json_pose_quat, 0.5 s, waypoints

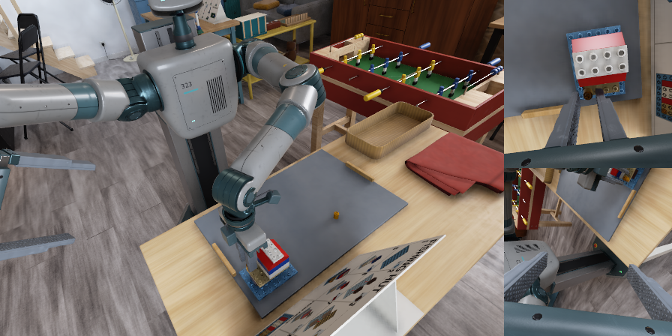R 510 -444 386, -33 66 -67, 23 -63 -74, 128. L 624 -187 79, 0 0 -100, 100 -1 0, 25. Camera 989 -353 732, -66 38 -65, 57 82 -10
{"right": {"position": [0.510, -0.444, 0.386], "rotation": [0.390, -0.898, -0.176, 0.108], "gripper": 0.128}, "left": {"position": [0.624, -0.187, 0.079], "rotation": [0.000, 0.711, 0.704, -0.001], "gripper": 0.025}}

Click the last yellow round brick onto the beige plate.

{"left": {"position": [0.625, -0.124, 0.181]}}
